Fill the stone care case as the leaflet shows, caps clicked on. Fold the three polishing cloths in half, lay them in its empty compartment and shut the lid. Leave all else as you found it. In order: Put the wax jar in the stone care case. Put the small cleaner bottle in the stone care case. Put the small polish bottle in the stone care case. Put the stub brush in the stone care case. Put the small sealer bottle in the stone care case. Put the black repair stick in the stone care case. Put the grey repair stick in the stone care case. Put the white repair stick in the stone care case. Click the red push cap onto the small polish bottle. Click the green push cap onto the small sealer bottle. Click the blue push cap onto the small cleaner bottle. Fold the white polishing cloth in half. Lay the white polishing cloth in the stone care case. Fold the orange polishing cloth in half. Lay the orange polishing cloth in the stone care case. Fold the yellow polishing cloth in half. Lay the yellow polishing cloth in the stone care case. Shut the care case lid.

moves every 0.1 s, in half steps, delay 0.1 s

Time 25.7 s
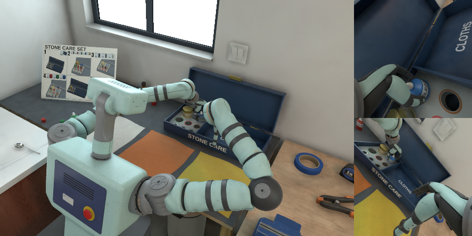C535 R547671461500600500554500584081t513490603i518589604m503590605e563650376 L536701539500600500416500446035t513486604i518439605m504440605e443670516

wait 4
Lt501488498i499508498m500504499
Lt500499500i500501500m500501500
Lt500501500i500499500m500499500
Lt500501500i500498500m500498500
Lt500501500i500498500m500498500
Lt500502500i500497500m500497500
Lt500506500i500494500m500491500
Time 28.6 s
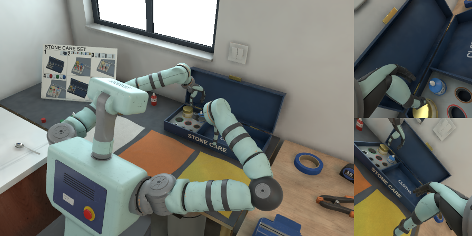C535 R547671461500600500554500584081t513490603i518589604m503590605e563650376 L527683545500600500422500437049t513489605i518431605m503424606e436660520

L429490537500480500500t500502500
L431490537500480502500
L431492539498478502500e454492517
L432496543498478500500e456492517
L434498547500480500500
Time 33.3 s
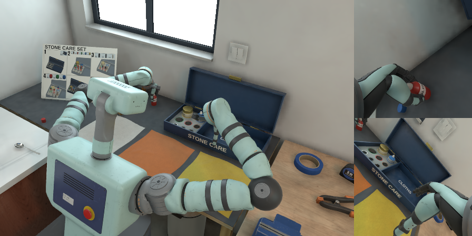C535 R547671461500600500554500584081t513490603i518589604m503590605e563650376 L475704584500600500470500404025t513483604i518445606m503446606e399670533

Lt502479494i500511496m501506497
Lt501480494i499512496m501508497
Li499513496m500508497
Lt501481495
hold
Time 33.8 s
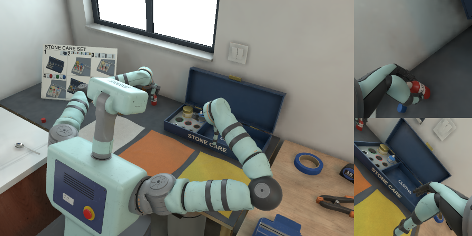C535 R547671461500600500554500584081t513490603i518589604m503590605e563650376 L475704584500600500470500404023t513480604i518445605m503446605e399670533

hold
hold
L497478496
L499458492
L500438488
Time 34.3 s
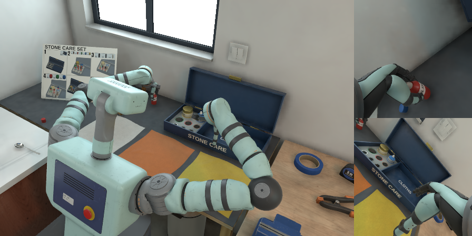C535 R547671461500600500554500584081t513490603i518589604m503590605e563650376 L475700584500600500470500405023t513481604i518445605m503446605e399668533

L502422486e517460493
L509426478
L517440469500504500500
L532462457500510500500
L544480447498512500500
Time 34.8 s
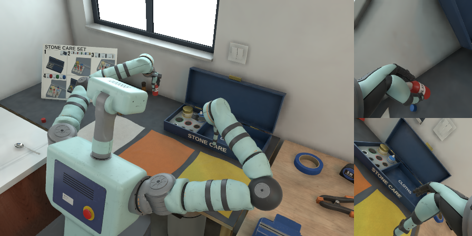C535 R547671461500600500554500584081t513490603i518589604m503590605e563650376 L480683577500600500467500406023t513481604i518445605m503446605e403659531

L549490440498514500500
L551496435500516500500
L552496433500516500500
L554496433500514500500
L553498435500514500500
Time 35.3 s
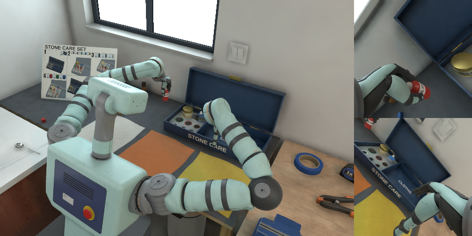C535 R547671461500600500554500584081t513490603i518589604m503590605e563650376 L495683559500600500454500411023t513481604i518445605m503446605e412658529

L553496435500516500500
L553496435500516498500
L553496435500514498500
L553496435500514500500t502480494
L551498435500514500500
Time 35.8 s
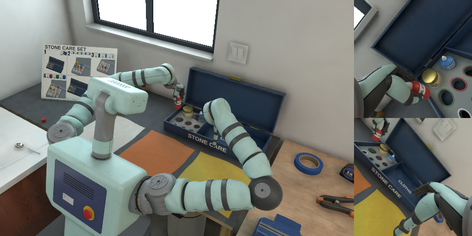C535 R547671461500600500554500584081t513490603i518589604m503590605e563650376 L511683542500600500442500419023t513481604i518445605m503446605e424656525

L546508442500514498500
L539518451500512498500
L526532470
L512542486
L505538493
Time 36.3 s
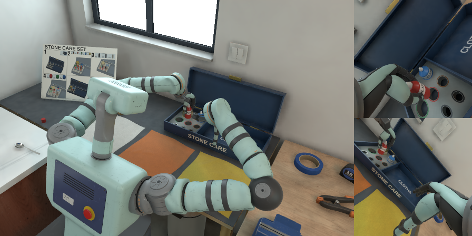C535 R547671461500600500554500584081t513490603i518589604m503590605e563650376 L520690531500600500436500423023t513481604i518445605m503446605e432660523

L501526496
L497512496
hold
hold
hold
L496498499500500498500
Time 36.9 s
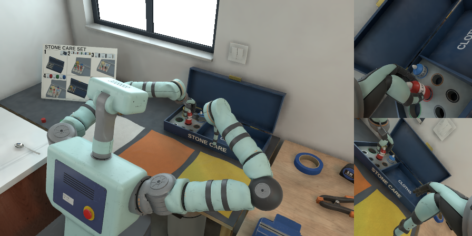C535 R547671461500600500554500584081t513490603i518589604m503590605e563650376 L521694530500600500436500423023t513481604i518445605m503446605e432662523

L494502499501500494500
L494506499503500493500
L494508499501500496500
L496508499
L498508498
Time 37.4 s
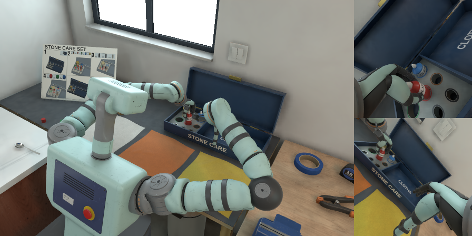C535 R547671461500600500554500584081t513490603i518589604m503590605e563650376 L520696530504600501436504423022t513480604i518445605m503446605e430664524

L498508498
L496508499
L496508499
L496508499
L498508498
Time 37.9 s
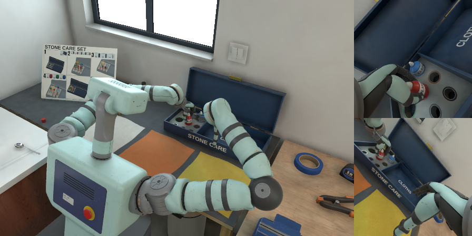C535 R547671461500600500554500584081t513490603i518589604m503590605e563650376 L520700530504600501436504423022t513480604i518445605m503446605e430666525

L498508498
L496508499
L496506499
hold
hold
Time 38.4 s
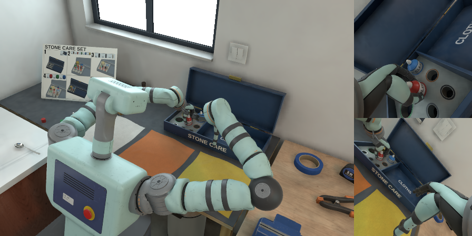C535 R547671461500600500554500584081t513490603i518589604m503590605e563650376 L521702530504600501436504423022t513480604i518445605m503446605e430667525

hold
L498496500
hold
L496498499
Lt503481495
Lt502487497i499509497m501505498
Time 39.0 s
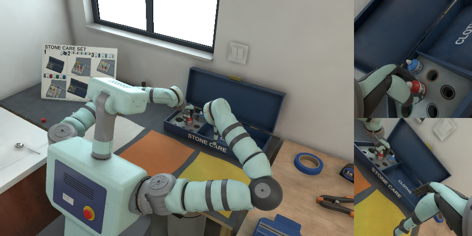C535 R547671461500600500554500584081t513490603i518589604m503590605e563650376 L520702530504600501436503423022t513480604i518445605m503446605e430667525

Lt500497500i500502500m500501500
Lt499501500i500499500m500499500
Lt499501500i500499500m500499500
Lt500502500i500498500m500498500
Lt500502500i500498500m500498500
Lt500507500i500493500m500491500
Lt500504500
Lt500502500
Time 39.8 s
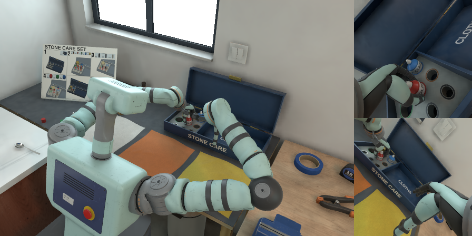C535 R547671461500600500554500584081t513490603i518589604m503590605e563650376 L520702530504600501436503423034t513486605i518438606m503439606e430667525

Lt500499500i499499500m500498500
hold
Lm500501499
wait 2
L498480498
L498462498500502502500
